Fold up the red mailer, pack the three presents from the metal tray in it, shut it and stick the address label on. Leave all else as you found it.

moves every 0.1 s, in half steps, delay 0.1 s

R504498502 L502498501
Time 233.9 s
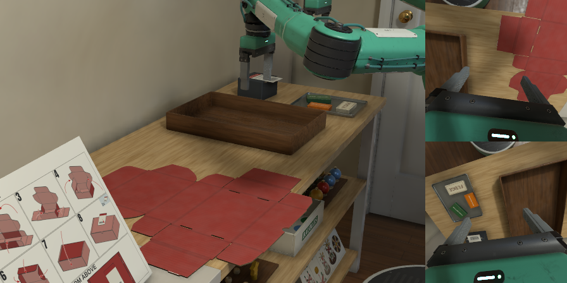C520 R582596750501600500446500416110e655553807 L528606646500600500447500415110e561564560

B500503500
R503498499 B499510502
B497519504
R499498493 L501500494 B495528505
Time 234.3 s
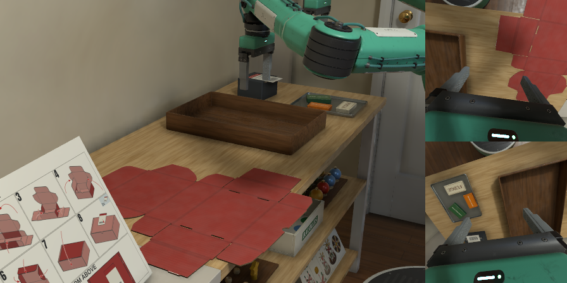C520 R580596746501600499447500415110e652553803 L526606642500600500448500415110e559564555

B494537506
B494545508
B493552510
B491557511
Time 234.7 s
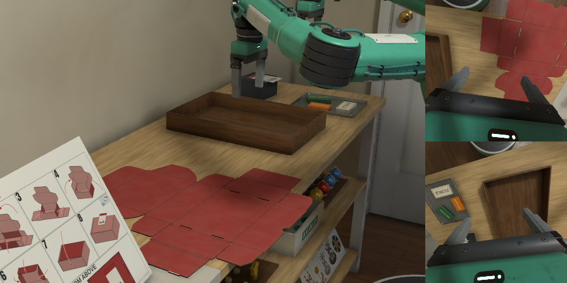C520 R570596725501600499449500414110e641553784 L519606620500600500450500414110e554564535

B490562511
B490565511
B490567512
B490567512
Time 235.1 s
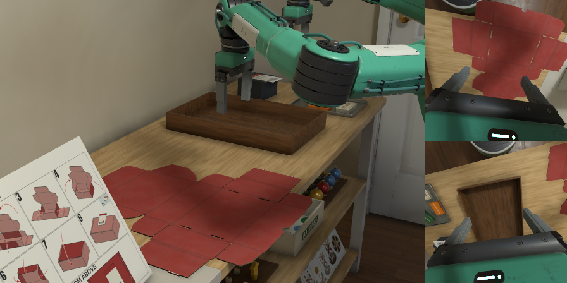C520 R557595694501600500452500412110e625553756 L510606587500600500453500412110e548564503

B490565512
B491563512
B491559511
B492553510
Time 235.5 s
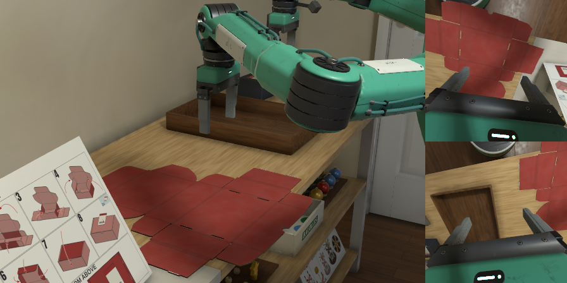C520 R544596663501600500455500411110e611553728 L501606554500600500456501410110e542564473

B493547509
B494540507
B495532506
B497523504
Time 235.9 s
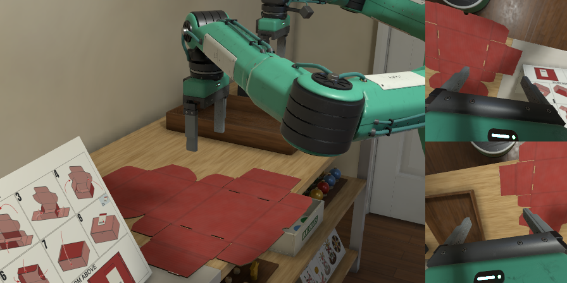C520 R537596643501600500457500410110e602553709 L496606533500600500458501409110e539564453

L504496502 B498513502
hold
hold
hold
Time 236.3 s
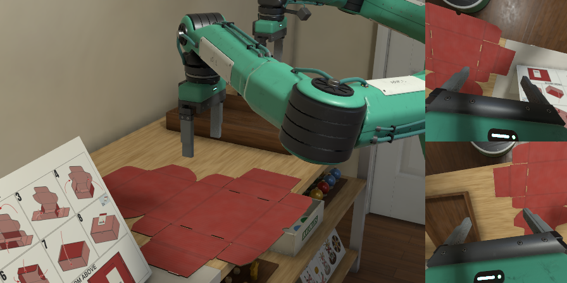C520 R536596640501600500458500409110e601553706 L496606530500600500458500409110e539564449

hold
hold
R490526467500502500460 L499522515500502500460
R481554439500504500460 L496546537500504500460
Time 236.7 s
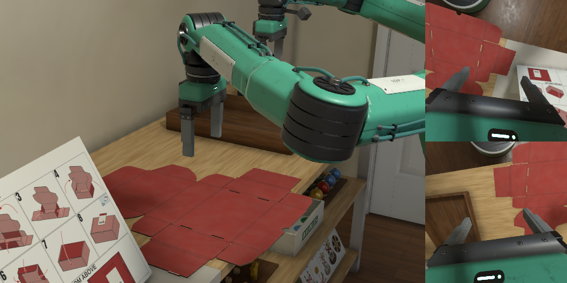C520 R535598637501600500457500410099e599554704 L495607531500600500458500409095e538565450

R473566428500504500460 L492558544500504500460
R473564428499504502460 L493556542500504500460
R477562426499504502460 L496552541501504503460
R478562427501502503460 L496552541501504503460
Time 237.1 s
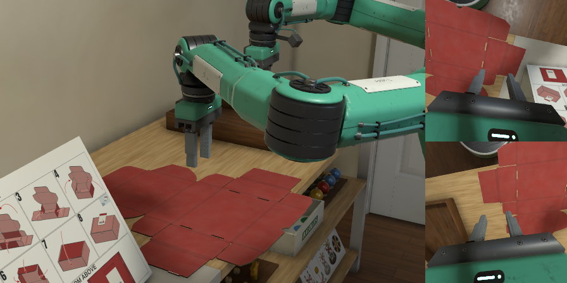C520 R529613621501600500454500411022e587561693 L493621540500600500455500411029e532567456

R474564431501502503500 L494554540500504500472e473508538
R471568436500504500500 L493556542500504500500
R465572447e462536445 L493554542
R461576458499504502500 L494554540502504501500
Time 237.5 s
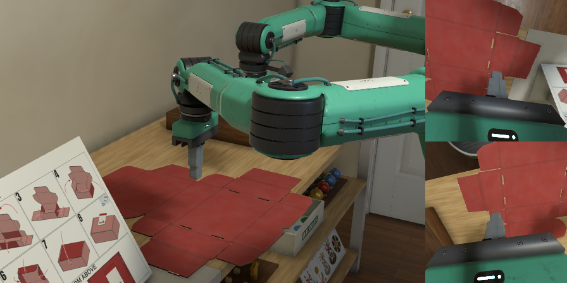C520 R522628606501600500452501412000e577568681 L491633549500600500453500412000e526570464

R460580465 L495552538
R463576468499502502500 L496550537500504500500
R477546480 L498530524
L500508509
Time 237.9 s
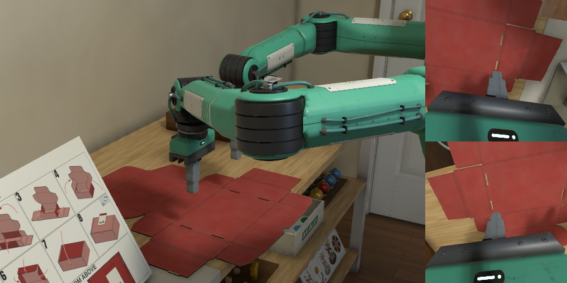C520 R514643600501600500451501413000e572577671 L489644556501600500450500413000e522574471

L504494502
R504496502
hold
hold
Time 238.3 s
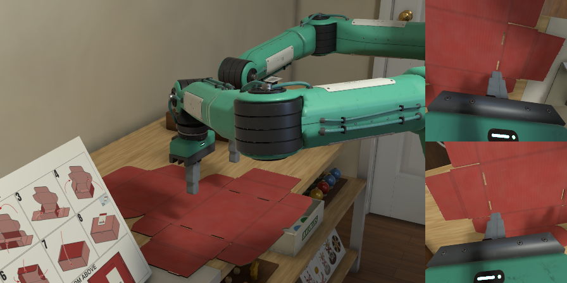C520 R514643600500600500451500413000e572577672 L489644556500600500450500413000e522573471

hold
L504496502
hold
R504498502
R504498502
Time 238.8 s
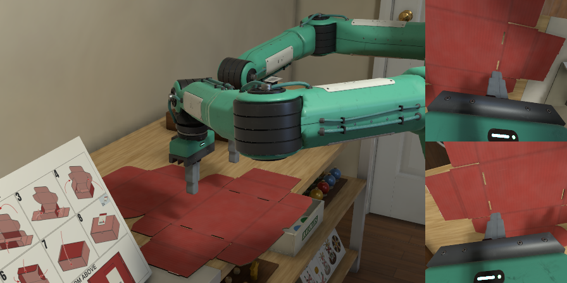C520 R514643600500600500451500413000e572577672 L489643556500600500450500413000e522573471

hold
R503520504500502500500 L501518503
R504562509 L499558506
R505594512 L495588509
R504600514 L494594511e489538528
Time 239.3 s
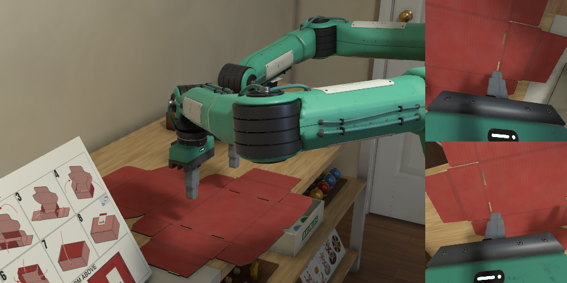C520 R514653601500600500450500413000e573583672 L489652557500600500450500413000e521578474

R503580511 L498574508e491528525
R504544505 L501540503501500503500e495518513
R504516502 L502516501e498508504
R504510502502502501500
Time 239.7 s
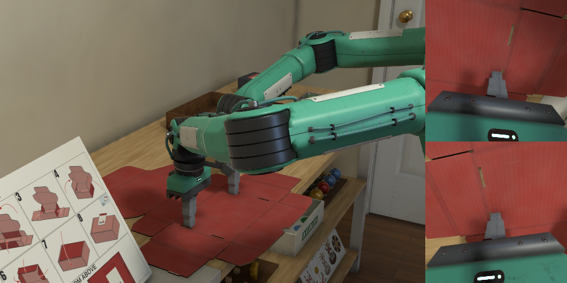C520 R514666602500600500450500413000e573589671 L488665558499600500450500413000e520582476

R501510510 L501508510
R498510529 L497508526
R494510545 L492510544
R491510554 L491510550
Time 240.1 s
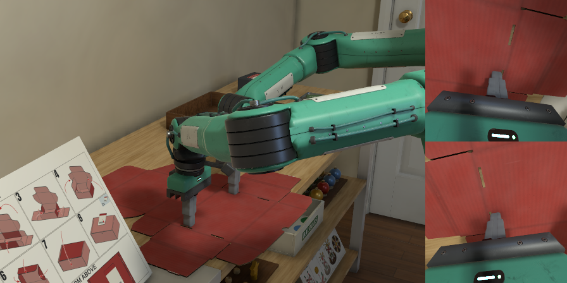C520 R514666605500600500450500414000e575589674 L487665561500600500450500413000e518582481

R489510553 L491510550
R489510549 L493510546
R491510550 L493510546
R491510550 L492510548
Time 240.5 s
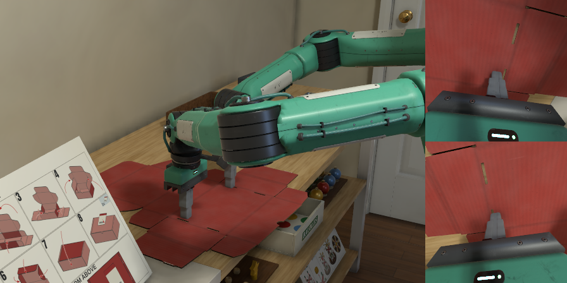C520 R512666614500600500449500414000e577589678 L485665570500600500450500413000e515584489

R490510552 L494510549
R490510552 L494510549
R491510550502500501500 L494510549e491504545
R492510548 L493510546
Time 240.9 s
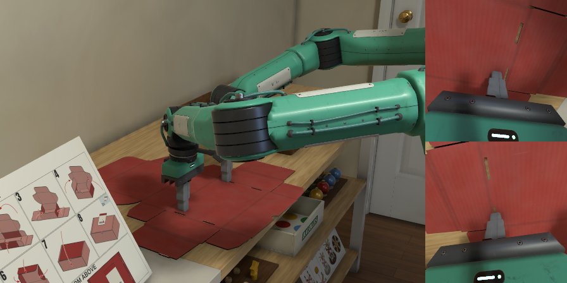C520 R510666624500600500449500414000e579588683 L482665580500600500450500413000e513584498

R490510547 L493510546
R491510550 L492510548
R493496542 L495496538
R496474523 L500472521
